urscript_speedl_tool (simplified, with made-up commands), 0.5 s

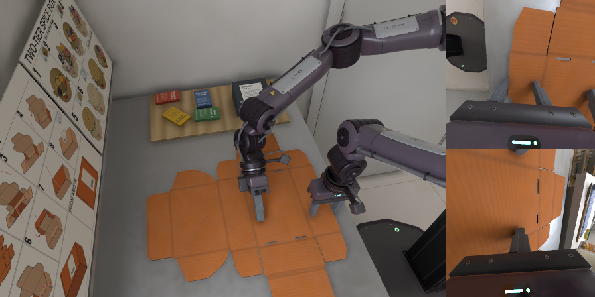R 60 778 434, 11 74 -66, 13 -67 -73, 0. L 233 777 447, -6 100 -2, -98 -6 -17, 51. Base. Camera 1653, -4 75 66, 100 5 0

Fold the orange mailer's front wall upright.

right: speedl(in_tool([0.001, 0.000, 0.000, 0.00, 0.00, 0.00]), a=5)
right: rq_move(254)
left: speedl(in_tool([0.000, 0.020, -0.056, -0.13, 0.00, 0.01]), a=5)
left: rq_move(139)
set_base([0.000, 0.000, 0.000])
